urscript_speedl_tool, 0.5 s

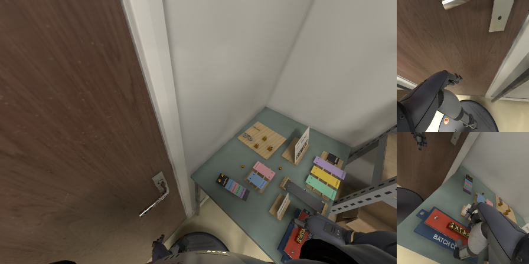R 392 639 58, -2 100 0, -69 -1 72, 35, tips 15 13 111, 15 81 112, 6 43 74, -10 40 65, -22 39 59. L -95 701 31, 29 91 31, 93 -18 -33, 96, tips 15 12 123, 21 -106 124, 4 -106 125, -13 -107 122, -28 -104 102. Base. Camera 695, 0 75 66, 100 0 0

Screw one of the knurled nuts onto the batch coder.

speedl(in_tool([0.001, 0.000, -0.005, 0.00, 0.00, 0.00]), a=5) # right
rq_move(150) # right
set_thumb([0.002, -0.012, 0.012]) # right
set_index([0.002, 0.012, 0.016]) # right
set_middle([-0.002, 0.002, 0.025]) # right
set_ring([0.000, 0.000, 0.000]) # right
set_little([0.000, 0.000, 0.000]) # right
speedl(in_tool([0.000, 0.000, 0.000, 0.00, 0.00, 0.00]), a=5) # left
rq_move(0) # left
set_thumb([0.000, 0.000, 0.000]) # left
set_index([0.000, 0.000, 0.000]) # left
set_middle([0.000, 0.000, 0.000]) # left
set_ring([0.000, 0.000, 0.000]) # left
set_little([0.000, 0.000, 0.000]) # left
set_base([0.000, 0.000, 0.000])
